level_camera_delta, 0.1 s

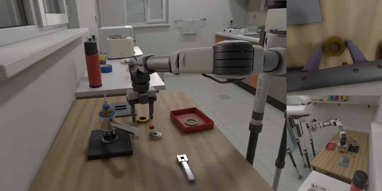R -21 395 796, 0 100 0, 96 0 27, 62. Base. Camera 413, -2 35 94, 100 5 0

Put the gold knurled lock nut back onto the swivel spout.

R500503500500500500460 B500500500
